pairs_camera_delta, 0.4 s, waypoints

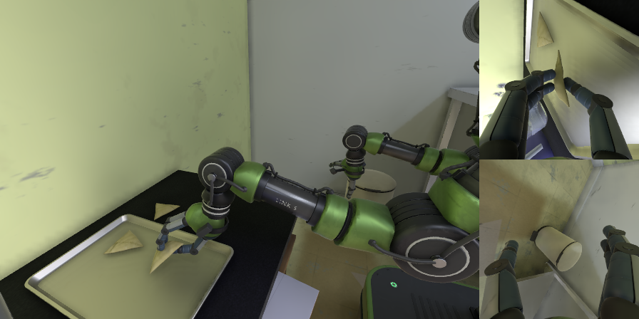R 433 85 945, 5 45 89, -23 -86 45, 126, tips 0 -75 146, 12 74 147, -12 74 147. L -161 198 511, -77 58 26, 63 72 29, 9, tips 0 13 146, 12 -14 148, -12 -14 147. Camera 1003, -4 -92 -39

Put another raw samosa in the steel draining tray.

R: position x=+0 y=+0 z=+0 middle middle_x=+0 middle_y=+0 middle_z=+0 | L: position x=+4 y=+19 z=+8 rotation rx=+0.1 ry=+0.8 rz=+0.5 grip=-3 thumb thumb_x=+0 thumb_y=+0 thumb_z=-1 index index_x=+0 index_y=+1 index_z=-1 middle middle_x=+0 middle_y=+1 middle_z=-1
